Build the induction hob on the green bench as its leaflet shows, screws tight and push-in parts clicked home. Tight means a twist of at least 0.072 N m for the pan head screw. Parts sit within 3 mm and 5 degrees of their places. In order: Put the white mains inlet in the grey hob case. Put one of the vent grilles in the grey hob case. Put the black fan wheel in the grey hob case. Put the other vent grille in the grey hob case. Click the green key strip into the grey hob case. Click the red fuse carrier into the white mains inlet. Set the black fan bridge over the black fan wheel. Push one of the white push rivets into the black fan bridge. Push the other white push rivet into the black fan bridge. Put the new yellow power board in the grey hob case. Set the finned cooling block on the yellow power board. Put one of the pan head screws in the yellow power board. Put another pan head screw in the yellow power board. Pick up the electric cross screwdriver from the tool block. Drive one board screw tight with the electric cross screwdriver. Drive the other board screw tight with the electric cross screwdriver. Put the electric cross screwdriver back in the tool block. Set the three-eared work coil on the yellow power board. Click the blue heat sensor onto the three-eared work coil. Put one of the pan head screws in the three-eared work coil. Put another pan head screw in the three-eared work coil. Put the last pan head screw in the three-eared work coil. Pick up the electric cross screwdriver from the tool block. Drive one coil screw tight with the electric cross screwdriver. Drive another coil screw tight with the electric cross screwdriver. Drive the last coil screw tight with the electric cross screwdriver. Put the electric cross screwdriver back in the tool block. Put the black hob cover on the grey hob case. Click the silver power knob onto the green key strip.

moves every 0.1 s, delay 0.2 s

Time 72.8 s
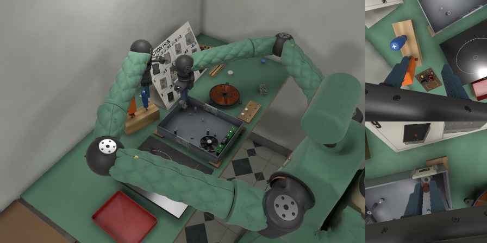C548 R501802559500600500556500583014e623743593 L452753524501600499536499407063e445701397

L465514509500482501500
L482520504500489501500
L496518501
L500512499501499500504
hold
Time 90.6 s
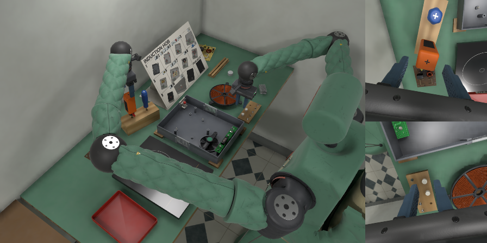C548 R574797546499600500417500556029e696740588 L437761528500600500562500421064e445706401

R508523508500499499503
R502516501
R500510499501500500500
R501504498501501501496
R501500498
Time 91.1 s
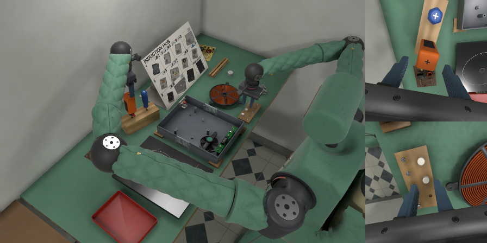C548 R581810553500600500417500556032e703743585 L436761529500600500562500421064e445706401

R500498499500500500500
R499498499500499500506
hold
hold
hold
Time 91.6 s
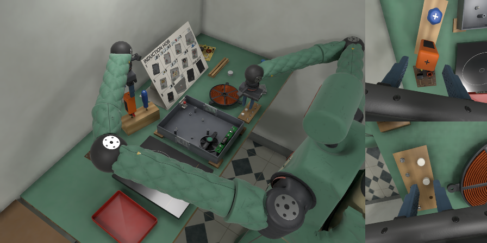C548 R582810553500600500417500555028e703743585 L437761528500600500562500421064e445706401

hold
hold
R500498498
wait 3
R499503498
R499508498500501500500
R500510498
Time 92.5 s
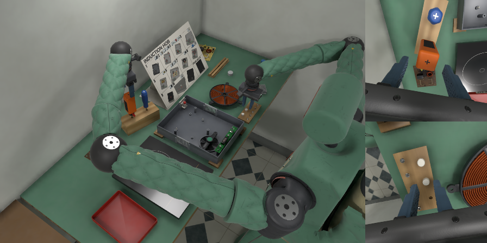C548 R581811553500600500417500555028e703743585 L437761528500600500562500421064e445706401

R500508499
R500506499
R500505499
R501503499
hold
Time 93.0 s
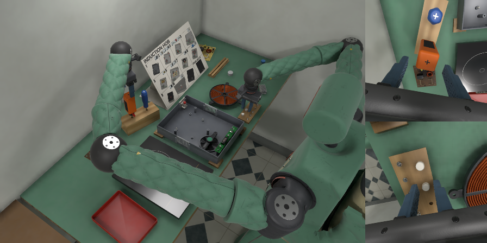C548 R581816553500600500417500556028e702744585 L437761528500600500562500421064e445706401

hold
R500498498500500500472
hold
hold
hold
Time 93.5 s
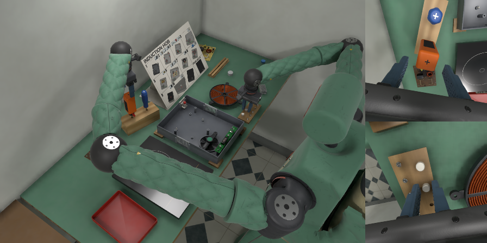C548 R581816553500600500417500556013e702745585 L437761528500600500562500421064e445706401

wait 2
R500486499
R497473497
R487462487e479490509
R475460474
R463466463
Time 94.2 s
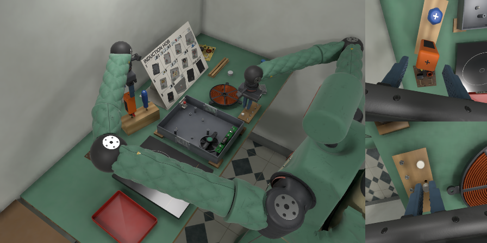C548 R579807551499600500417500556013e700742586 L437761528500600500562500421064e444706401

R455475455
R452482453e420498519
R451486451
R451490450
R453495452
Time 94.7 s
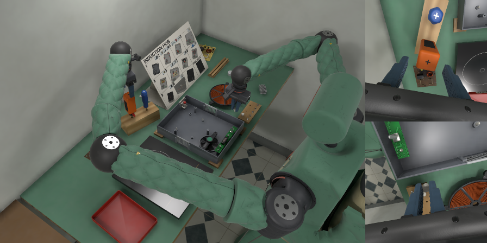C548 R557795530500600500417500556013e664740595 L437761529500600500562500421064e445706401

R457503457e424506498
R466512465e440509495
R481520479e466512496
R493524491
R500520498
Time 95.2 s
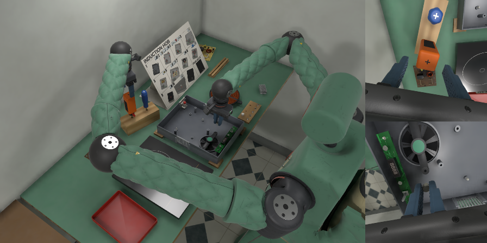C548 R538801510500600500417500556013e631743595 L437761528500600500562500421064e445705401

R501512500
R501505500
hold
hold
hold
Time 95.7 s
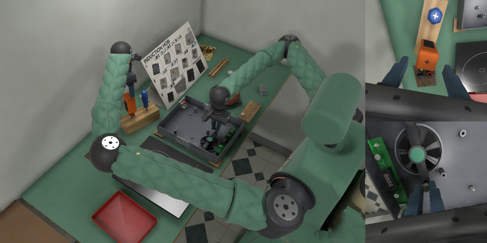C548 R538805510500600500417500556013e631746594 L437761528500600500562500421064e445705401

hold
R501501498
R501503498
R501505498
R500505499
R500505499
R500504499
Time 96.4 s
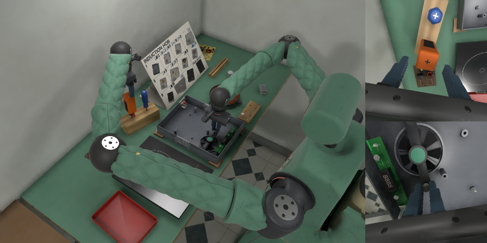C548 R538807510500600500417500556013e631748594 L437761528500600500562500421064e445705401

R501504498
R501504498
R500504499
R500505499
R500505499
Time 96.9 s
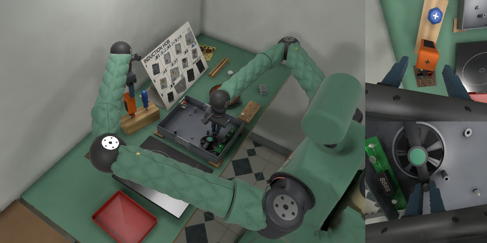C548 R538810510500600500417500556013e631749594 L437761528500600500562500421064e445705401

R501505499
R501506499
hold
hold
hold
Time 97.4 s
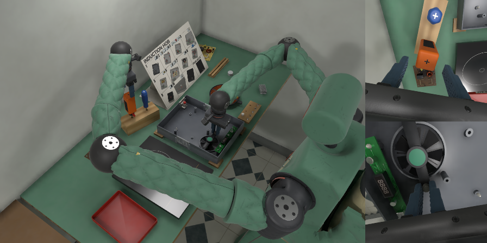C548 R538811510499600500417500556013e631750594 L437761528500600500562500421064e445706401

R501501499
R501499499500500499515
R501499499500500499508
hold
hold
hold
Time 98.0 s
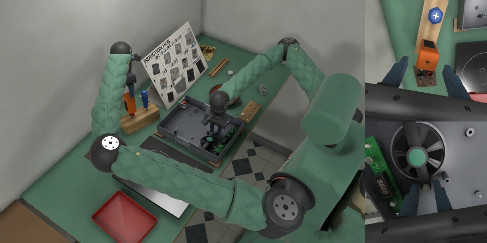C548 R538812510501600500417501556023e631750594 L437761528500600500562500421064e445706401

R500498499
hold
hold
hold
R500488499
R501477499
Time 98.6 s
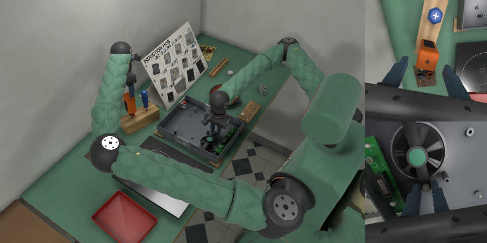C548 R538811510501600500417501556021e631750594 L437761528500600500562500421064e445705401

R502468501
R507468504501500500505e507484502
R519476515e527485504
R532484528500499500503
R542494536
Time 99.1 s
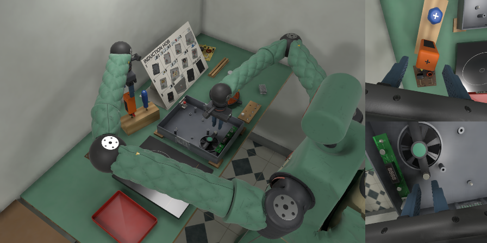C548 R542799513500600501417500556021e636742595 L437761528500600500562500421064e445705401

R547500541500500500500
R547506541e575502494
R546509541500500500503e573501489
R543512538e566501486
R539515534e558502485
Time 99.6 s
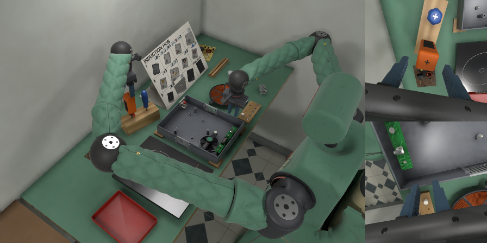C548 R564800534500600500417500556025e674742594 L437761528500600500562500421064e445705401

R526518523
R513518511
R504515503
R501510500
hold
